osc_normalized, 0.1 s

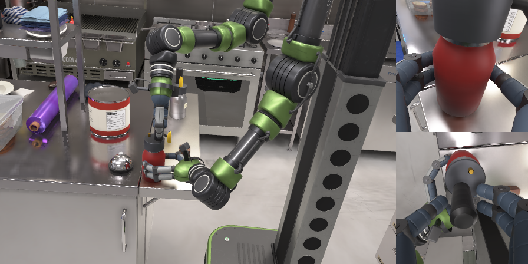R 440 224 172, 0 -4 -100, 9 -100 4, 35, tips 0 -26 145, 12 26 146, -12 26 146. L 450 221 57, 88 -44 -17, -45 -89 0, 57, tips 0 38 145, 12 -36 146, -12 -36 146. Base. Camera 331 1110 652, 0 -88 -48, -99 -5 9

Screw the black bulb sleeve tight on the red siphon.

[-0.001, -0.004, 0.001, -0.003, -0.001, 0.312, 0.44, 0.000, 0.000, 0.000, 0.000, 0.000, 0.000, 0.000, 0.000, 0.000, 0.000, 0.000, 0.000, 0.000, 0.000, 0.000, 0.33, 0.000, 0.000, 0.000, 0.000, 0.000, 0.000, 0.000, 0.000, 0.000, 0.000, 0.000, 0.000]
